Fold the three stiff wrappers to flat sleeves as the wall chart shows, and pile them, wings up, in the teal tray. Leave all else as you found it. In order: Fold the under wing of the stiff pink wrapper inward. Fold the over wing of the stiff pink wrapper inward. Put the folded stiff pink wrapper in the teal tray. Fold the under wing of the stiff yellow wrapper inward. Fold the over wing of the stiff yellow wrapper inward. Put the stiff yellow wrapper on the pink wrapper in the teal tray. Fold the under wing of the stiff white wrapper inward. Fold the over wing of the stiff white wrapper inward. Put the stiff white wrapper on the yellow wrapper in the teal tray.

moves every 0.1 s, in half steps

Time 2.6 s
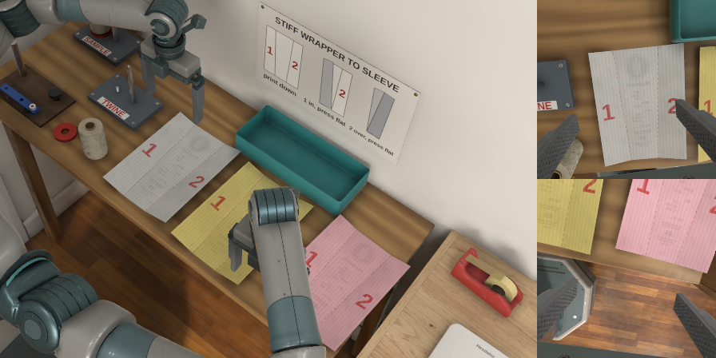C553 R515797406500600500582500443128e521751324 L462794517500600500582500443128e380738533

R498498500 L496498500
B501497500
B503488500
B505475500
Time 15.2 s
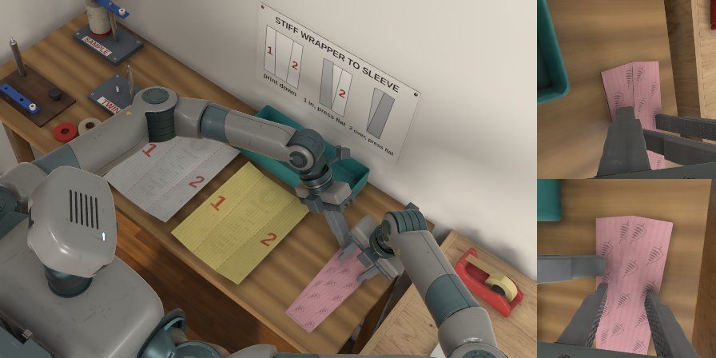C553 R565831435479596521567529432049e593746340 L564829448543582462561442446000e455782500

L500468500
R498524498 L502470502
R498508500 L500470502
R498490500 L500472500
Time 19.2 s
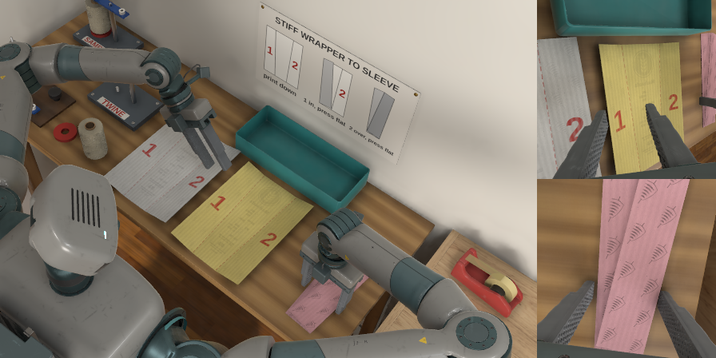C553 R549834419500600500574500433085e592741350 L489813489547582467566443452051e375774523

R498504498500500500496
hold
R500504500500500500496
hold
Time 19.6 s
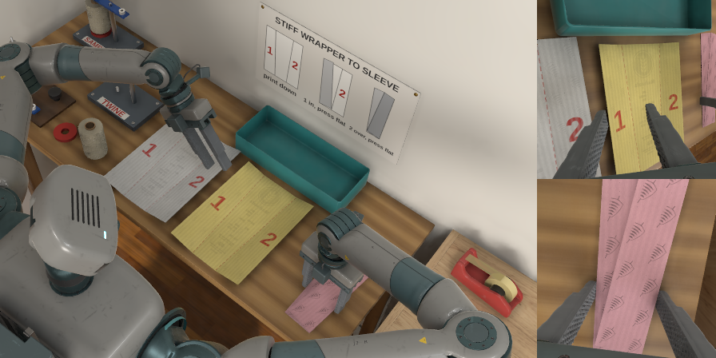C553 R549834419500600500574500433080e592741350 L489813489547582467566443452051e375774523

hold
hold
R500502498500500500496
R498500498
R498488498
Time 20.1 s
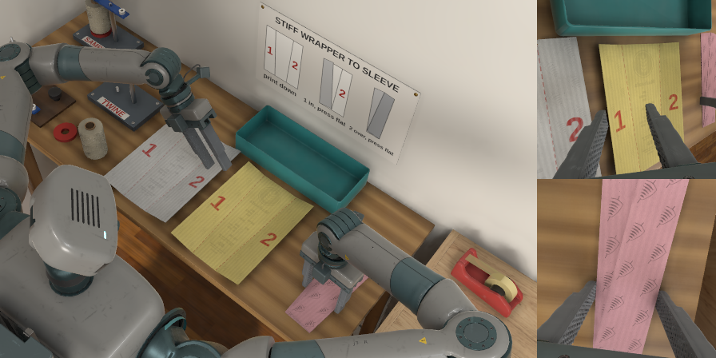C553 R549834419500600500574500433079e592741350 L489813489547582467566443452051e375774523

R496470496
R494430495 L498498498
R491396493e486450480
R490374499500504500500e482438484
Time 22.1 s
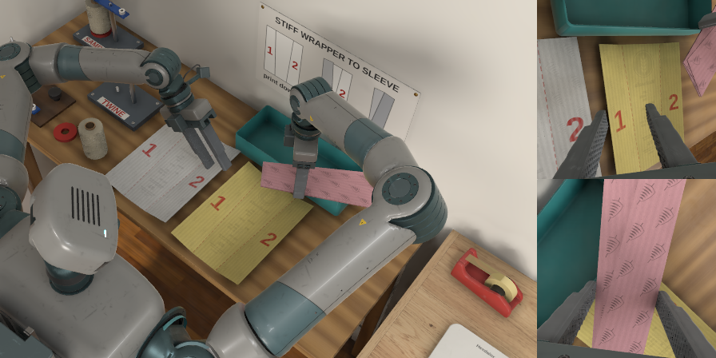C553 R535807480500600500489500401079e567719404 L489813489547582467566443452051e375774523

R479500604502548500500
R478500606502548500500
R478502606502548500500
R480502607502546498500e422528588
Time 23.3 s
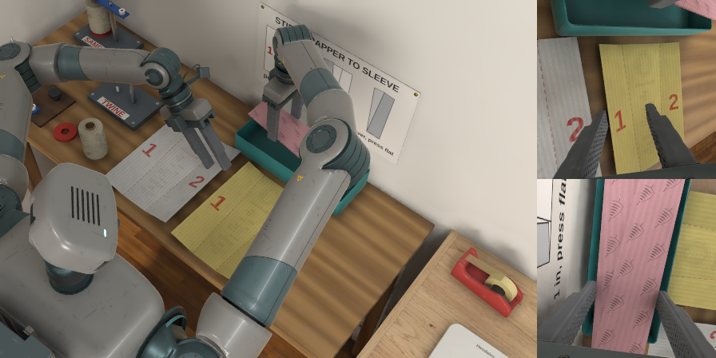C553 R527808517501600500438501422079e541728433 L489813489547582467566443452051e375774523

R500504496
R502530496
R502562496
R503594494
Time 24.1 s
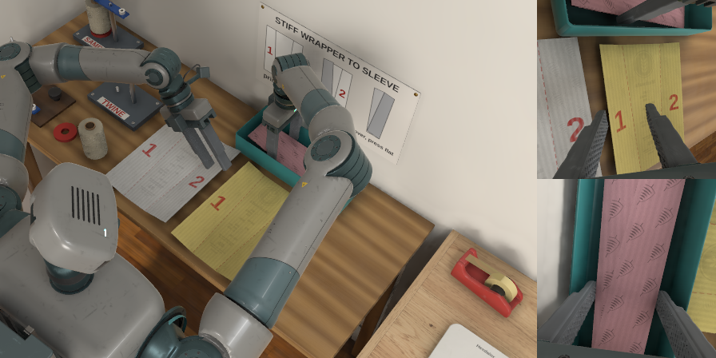C553 R528829517501600501438501421079e544738435 L489813489547582467566443452051e375774523

R498524496
R500512498
hold
hold
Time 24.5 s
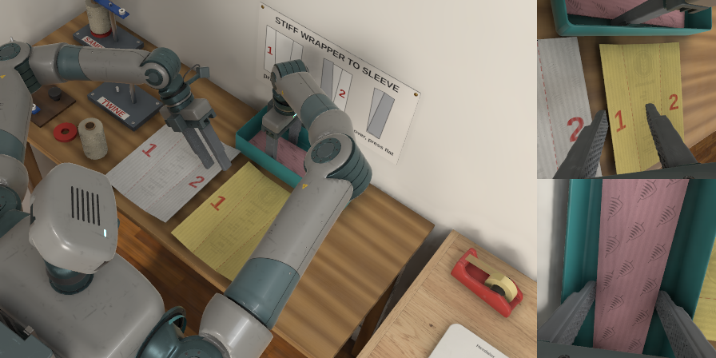C553 R527832516501600501438501421079e545740435 L489813489547582467566443452051e375774523

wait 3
R502498496
hold
hold
R502498496
hold
hold
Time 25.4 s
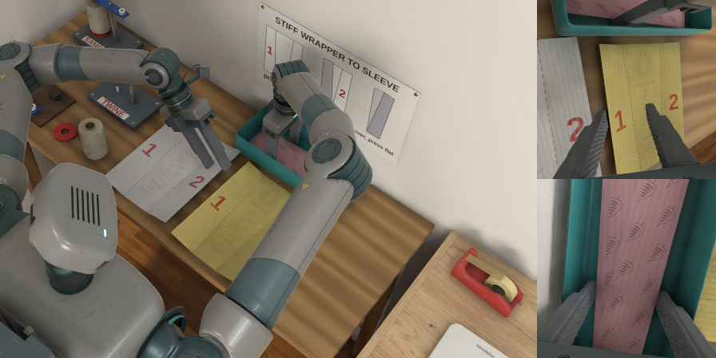C553 R528832516501600501438501421079e545740435 L489813489547582467566443452051e375774523

hold
R500498496500500500510
R500496496500500500505
hold
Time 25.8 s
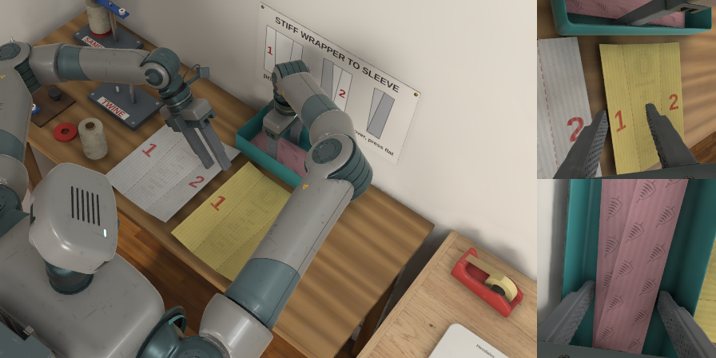C553 R528832516501600501438501421084e545740435 L489813489547582467566443452051e375774523

R500496498
R500492498
R500484498
R498464498
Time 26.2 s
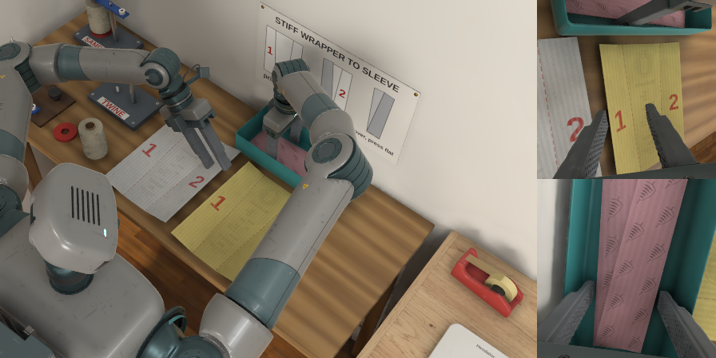C553 R528831516501600501438501421084e545740435 L489813489547582467566443452051e375774523

R500440496e490468497
R500412496
R500394496
R499386494502496500500
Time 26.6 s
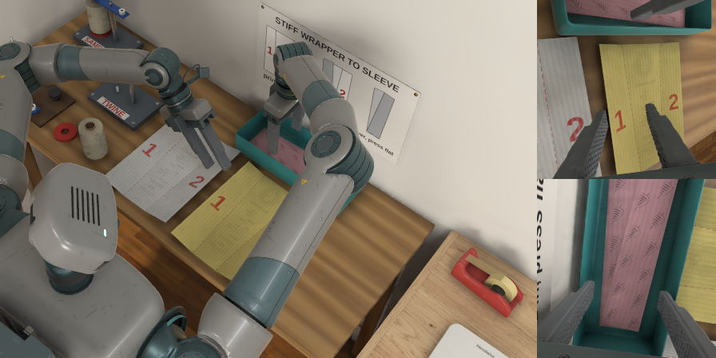C553 R528816516501600501438501421084e544732433 L489813489547582467566443452051e375774523

R498392486504490500500
R499414476510480501500
R497448468514468502500
R498476462518460502500
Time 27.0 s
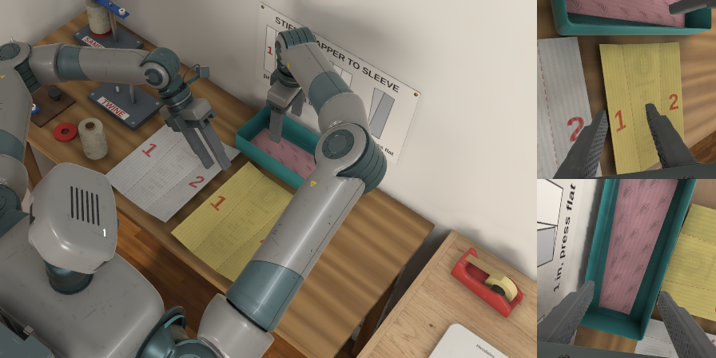C553 R528803513500600507449506414084e547723427 L489813489547582467566442452051e375774523

R498494460518458502500
R496498459518458502500
R494502459518458502500e554500444
R495502457518456502500e554504444
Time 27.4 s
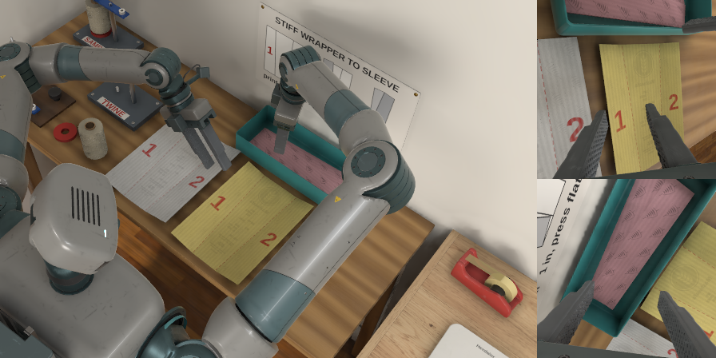C553 R527803506496598518473516405084e558721416 L489813489547582467566443452051e375774523

R495502457518456502500e554510444
R495502457518456504500e554516444
R495502457518458504500e554522444
R497502457518458504500
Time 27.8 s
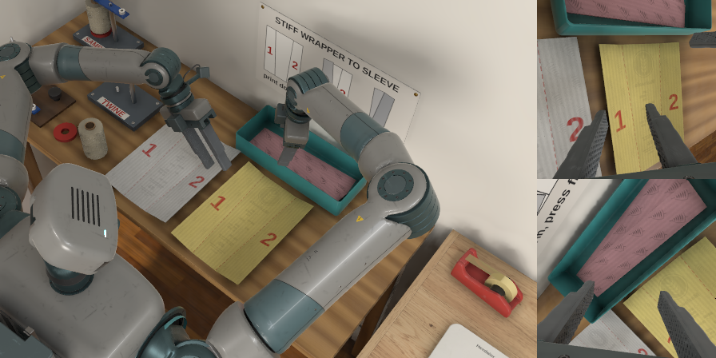C553 R526804499489596526498526404084e567722406 L489813489547582467566443452051e375774523

R495502457518458502500
R495502457520458502500
R493504457518456502500
R495502457518456502500
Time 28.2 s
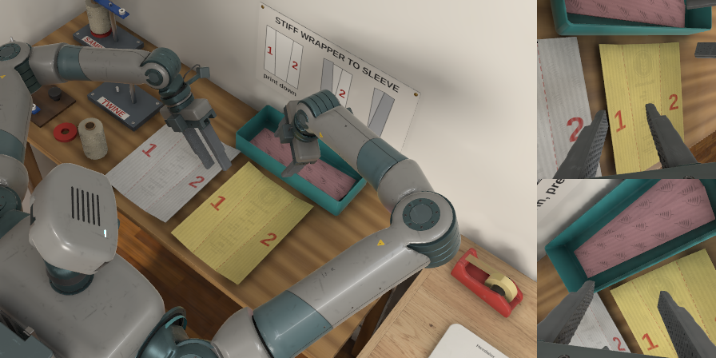C553 R525804492480592533522537410084e576727396 L489813489547582467566443452051e375774523

R493502457518458502500
R493502455518458502500
R493502455518458502500e536542446
R493502455520456502500e532544449
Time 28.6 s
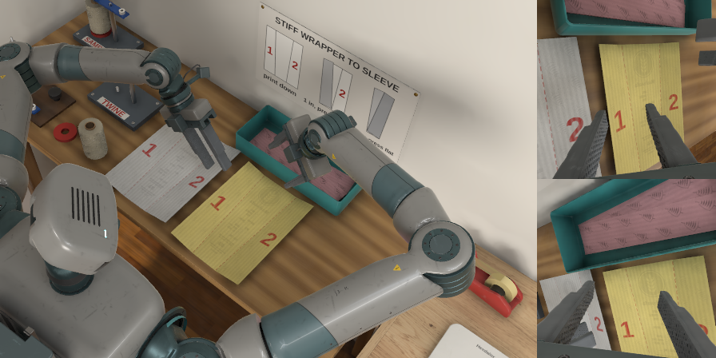C553 R525805485470588537543547423084e583734386 L489813489547582467566443452051e375774523

R493504455518456504500e529546451
R491508455518456504500
R493514455518458502500
R492526461516464502500
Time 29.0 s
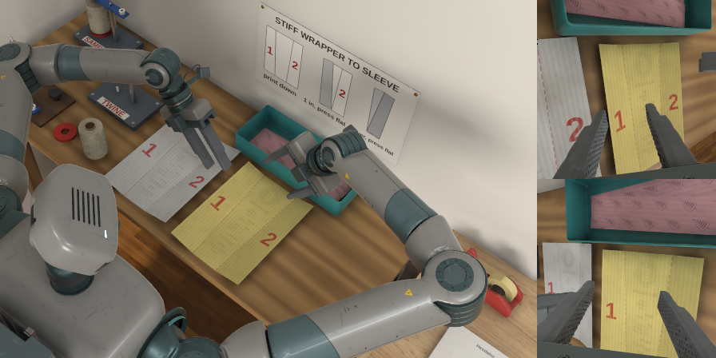C553 R523807477459583537560555442084e588742377 L489813489547582467566443452051e375774523

R495540473512476501500
R496542485
R499528494502496500500
hold
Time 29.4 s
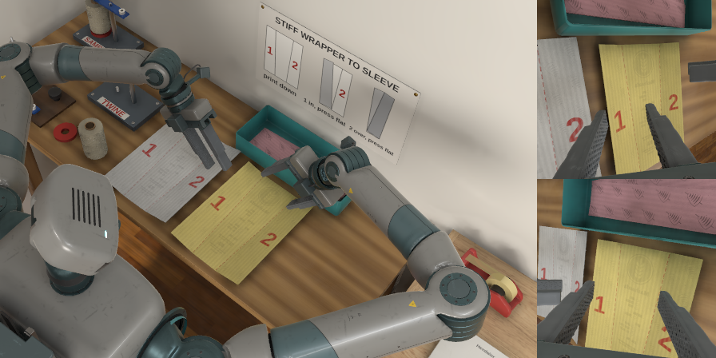C553 R523813475456582537564558449084e590749374 L489813489547582467566443452051e375774523

hold
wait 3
R498498500
R498498502 L500498498
hold
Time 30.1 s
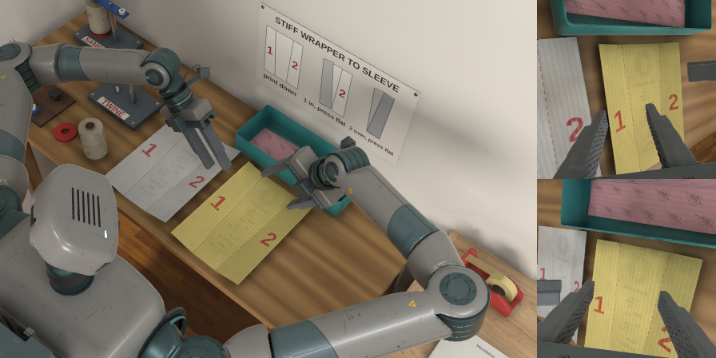C553 R523813475456582537564557449084e590749374 L489813489547582467566443452051e375774523

hold
hold
R498520498500500500460 L500512496
R498544498500500500460e501520508 L503526494e502508500
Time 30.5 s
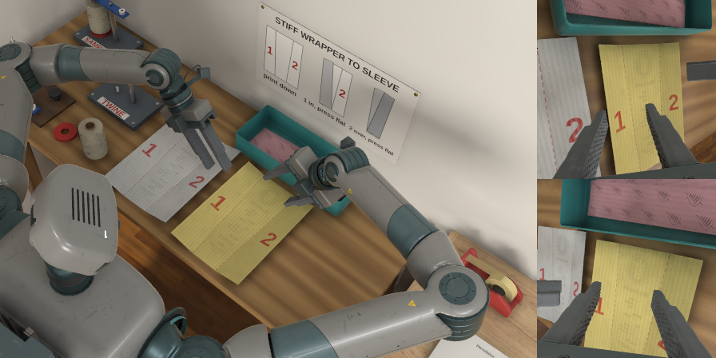C553 R523815475456582536564557449052e590749375 L489814489547582467566443452051e375774523

R498566498500500500460e501532512 L505540492
R498574498500500500460e500538514 L509544493
R498570498500500500473e501536512 L516548486
R498560498 L522552480
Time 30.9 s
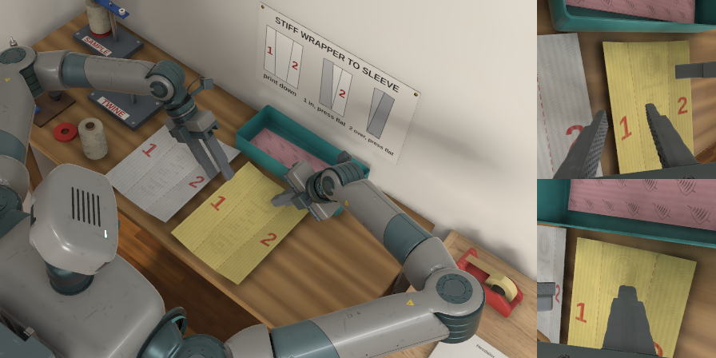C553 R523827475455582536564557448000e591755376 L492822487547582467566443452051e376777522

R498548498500500500500 L524550479
R498538498 L522538482
R498524498 L518522486
L516506486
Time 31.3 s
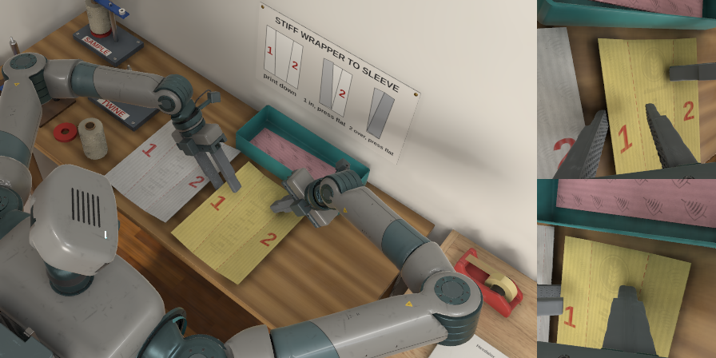C553 R523832475455581537563558449000e591758377 L495828484547582467566443452051e381781522

L516484486
L520466486500500502500
L530454479503500506500
L539452470509500513500
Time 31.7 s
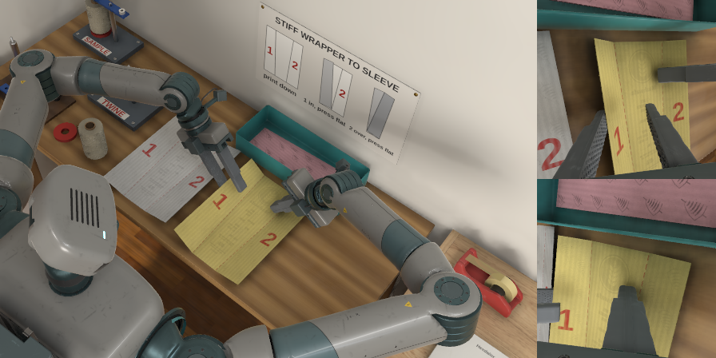C553 R523832475455582537563558449000e591758377 L499823482545583467568445451051e386779523

L548462463516500520500
L553478459520500524500
L550500463521498528500
L542520468521500528500
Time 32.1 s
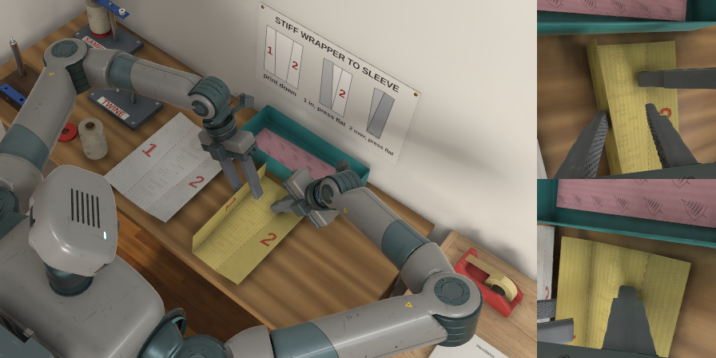C553 R523832475455581537563558449000e591758377 L508820476531592477575461446051e406770523

L526536479516500520500
L511544489
L500544498
L498544502
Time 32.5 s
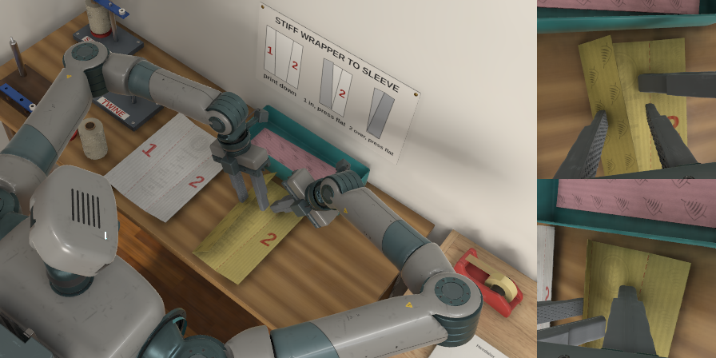C553 R523832475455581537563558449000e591758377 L510827474525595482577469444051e416769520

L498546500e496524500
L498548500
L498536502
R500510498 L498532502
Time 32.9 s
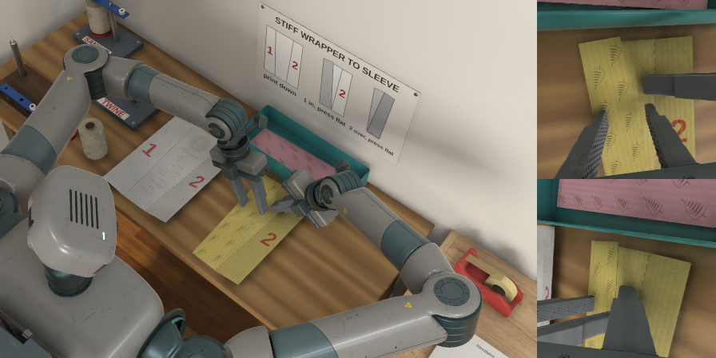C553 R523832475455581537563558449000e591758377 L510831474525595483577469444049e416771520

R500498498
R500480498
R501454492 L498530500498500500500
R503430486
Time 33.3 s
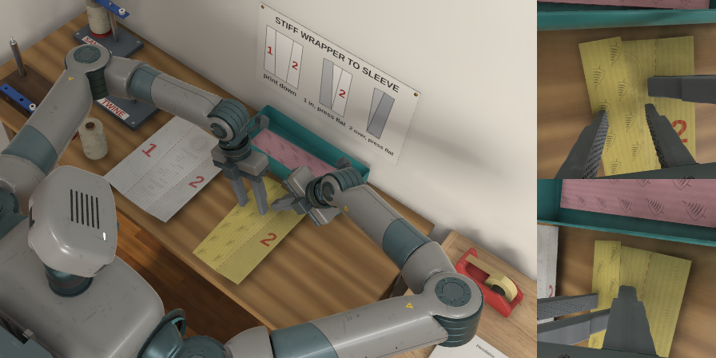C553 R523828474455582536563558449000e591757376 L510831474524596483578471444049e417771520

R512436463500504500500e507464454
R523456440500506500500 L498526502
R528476423500506500500 L498510502
R531488419498506500500 L498492500
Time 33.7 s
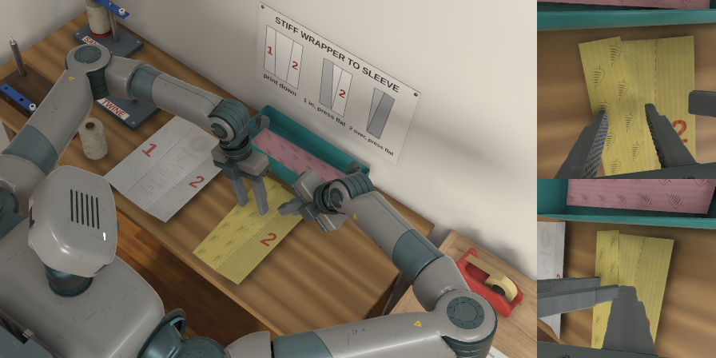C553 R527821464457582538562558447000e593752366 L511831474524596483578471444050e417771520

R526494428498506500500 L498472502
R518494444 L496456502
R508494465 L496458500
hold
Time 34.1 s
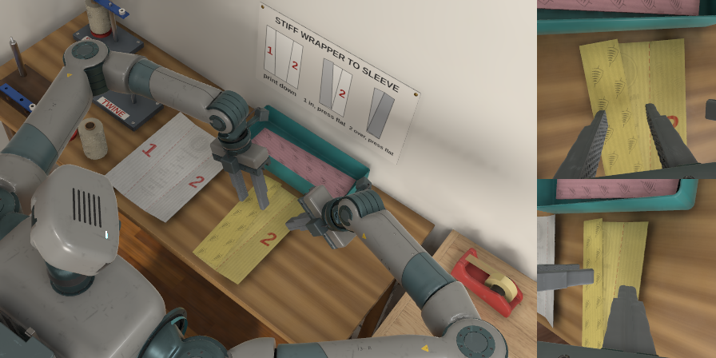C553 R531820456458582539561557445000e594753353 L510825474525595482577470444051e416768520

L498492498
hold
hold
hold
hold
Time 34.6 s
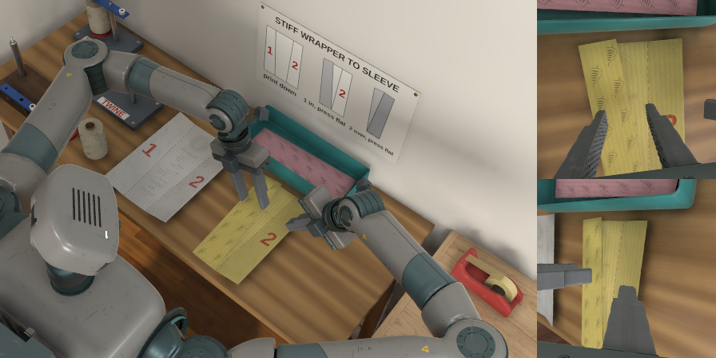C553 R531820455458582538561557445000e594753353 L510825474525595482577469444051e416768520

hold
R496500500
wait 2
R496498500500500500540 L498500514493502491460
R496498502500500500540 L499500526488504485460
R494500501500500500540 L500502538482504478460
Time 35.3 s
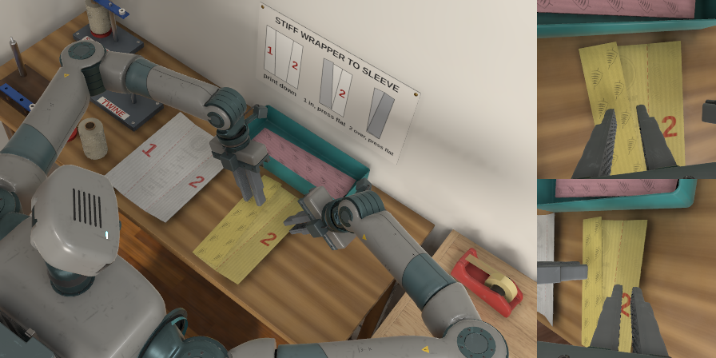C553 R531820455457582538561557445027e594753353 L511825476528594479575465445012e413770521

R494500503500502500524 L499502542481506474487
L501502544479506472500
R496504504 L499504544479506472500
R487520511 L499520532486504480500
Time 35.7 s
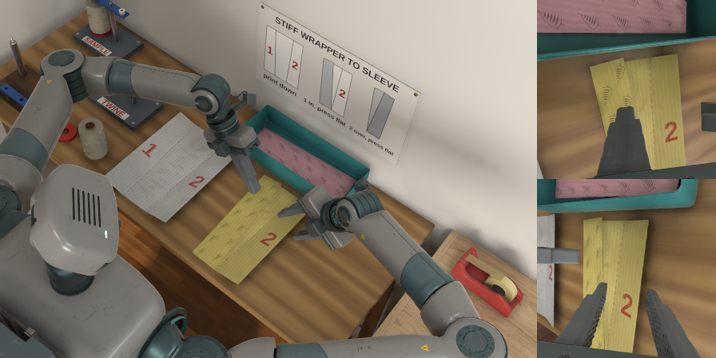C553 R530820456458582539560557444051e594753353 L511826483541585467567447447000e401779522

R478538520e500510536 L498536518
R474544521e500512540 L500542504
R478538518e498514538 L500538498
R480522514e499508528 L498524498500500500500
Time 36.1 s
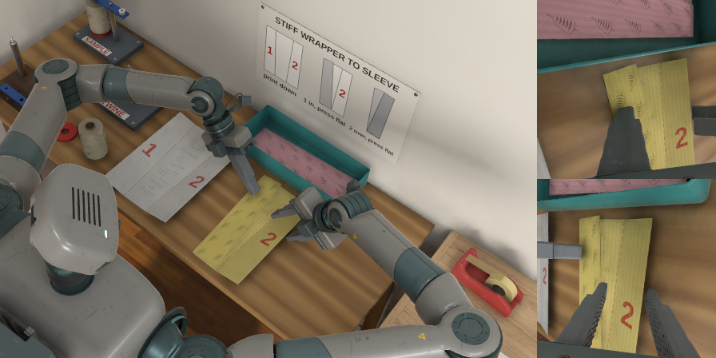C553 R526827459458582539560557444051e594755359 L511832485545582464564443448000e397785522

R483506512e497502526
R482484514e495488526
R480466518
R473454525495500493500
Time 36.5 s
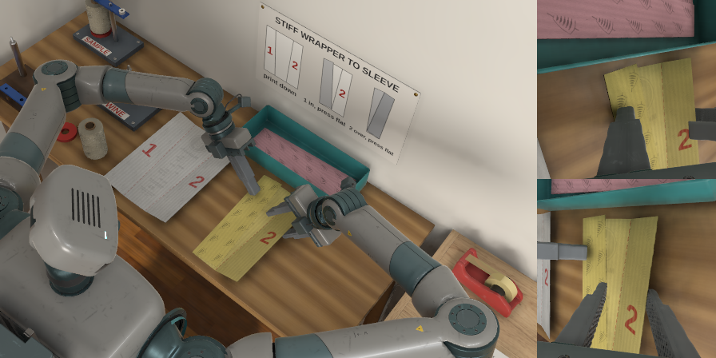C553 R524826461458582539560557444051e593753363 L511832485545582464563442448000e397785522

R464452532489500487500
R455462541484500482500
R451476547480500478500
R453500543477500475500
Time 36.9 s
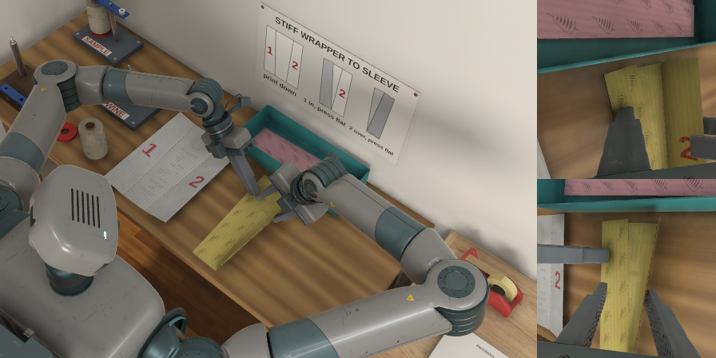C553 R517820468466588531565547440051e588744378 L511832485545581464563442448000e397785522

R460520536477500473500e440450626
R474538521482500480500
R487544509
R498544500
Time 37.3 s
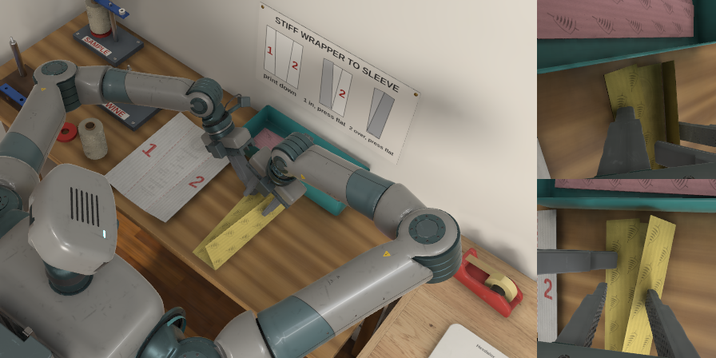C553 R512825473477595521570531436051e580738396 L511832485546581464563442449000e397786522

R500540498
R500544498
R500546500
R500538498
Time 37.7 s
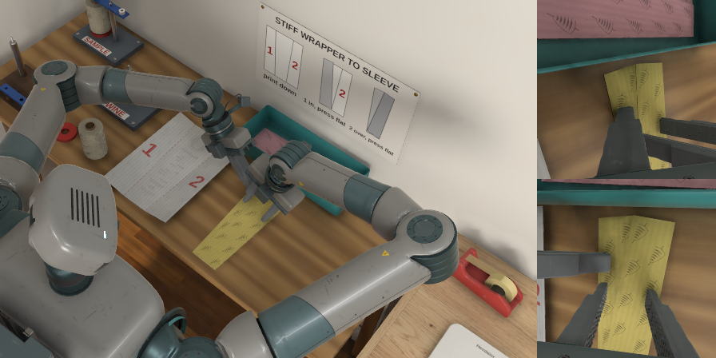C553 R512830473477595521570531436050e580742397 L511832485546581464563442448000e397785522

L498508498
L498496498
L498482498
L498472498
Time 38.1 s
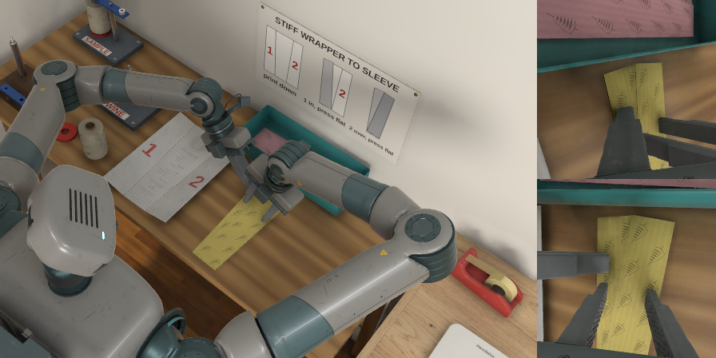C553 R512831473478596520571530436050e580742398 L511831485545582464563442448000e397785522

L500466498e504476504
L500468498
R500526498 L500470500
R500510498 L500472500
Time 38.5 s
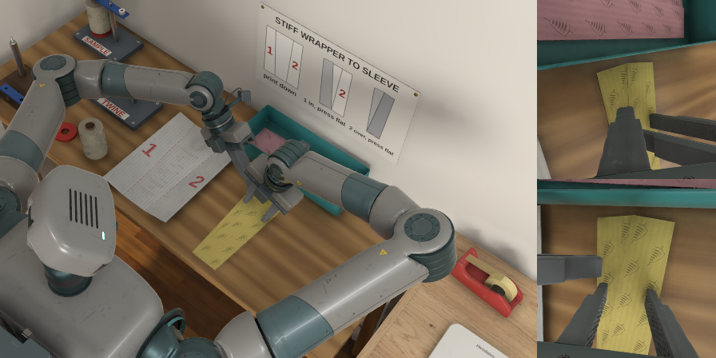C553 R512831473479596520571529436050e580742398 L510826485545582464564443448000e397781522

R500490498 L500472500
R500470498e503486486 L500474498
R500456498e502478486 L500478498
R498458498e501480488
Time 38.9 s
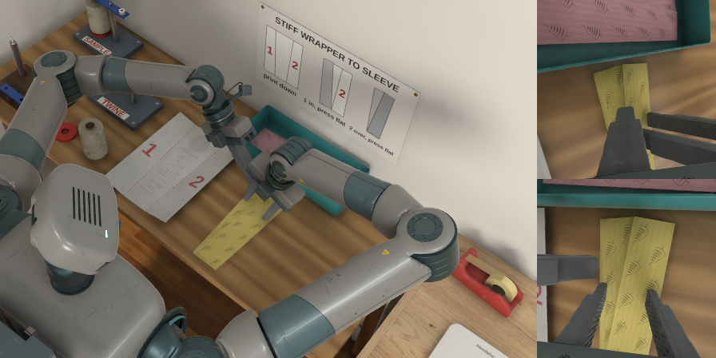C553 R512827473478595520570530435051e580740396 L511822485545582464564443448000e398779523

Re500492496
R498492498 L498498498
hold
hold
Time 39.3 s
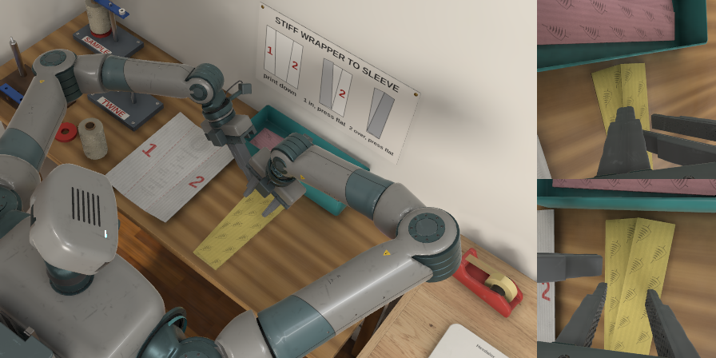C553 R512825473477595521570531436051e580738396 L511821485545582464564443448000e398779523

hold
hold
R500498498
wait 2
R486488482495498493540 L481470510500500500540
R470478465489498487540 L457446522500500500540
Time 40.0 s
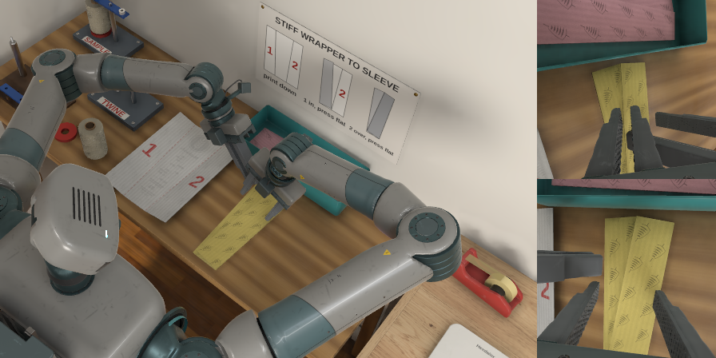C553 R511824471479596519571529436087e580738396 L509819486544582464564443448027e397778523

R448478444482494480522 L428432530500500500540
R437490433477494473500e439440566 L406440532
R434506426473492471500e425444580 L394450531
R437520429475494471500 L388456530
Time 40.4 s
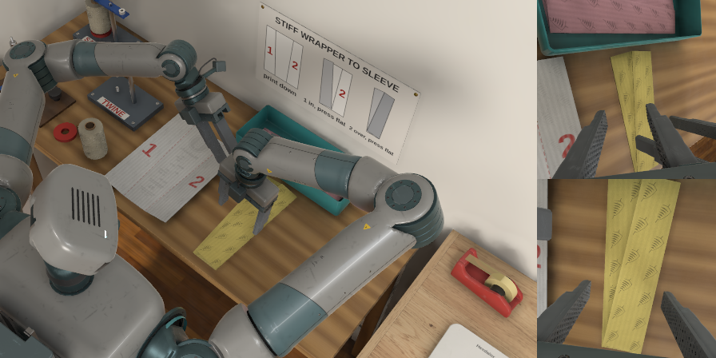C553 R501823460493600506576509436093e570728405 L494809492545582464564443449052e384773523

R455538447482496480500 L388458528e392478490
R475552471 L393460527
R493554489 L409466522
R501546494 L432474517
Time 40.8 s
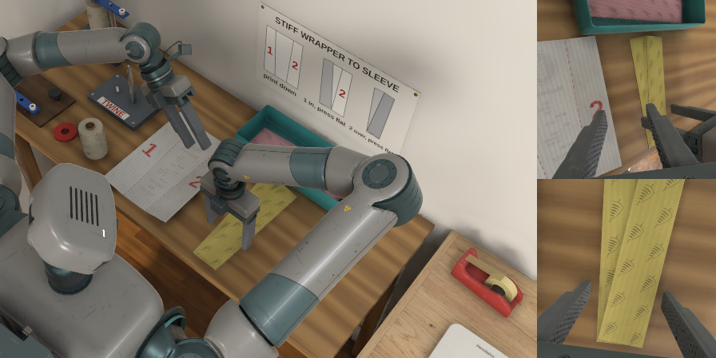C553 R496831455500600500577500436093e563728415 L476803496545582464564442449052e365770521

R502528498 L459484508
R500516498 L482490502
R500506498
L500498498
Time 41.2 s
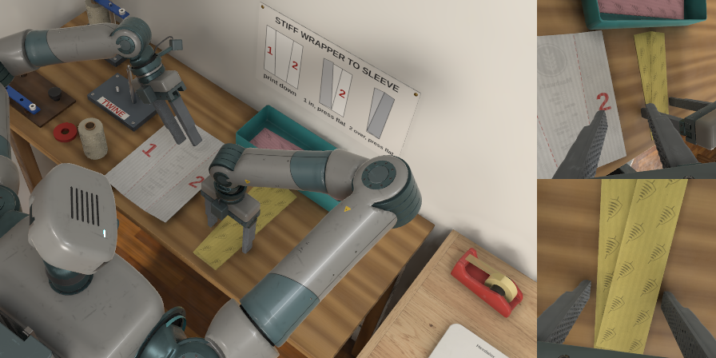C553 R497834455500600500577500436093e563730416 L472801497545582464564443449052e361769520

hold
R500502498
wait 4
L502498496
hold
hold
hold
R500502498500500500496 L500498498
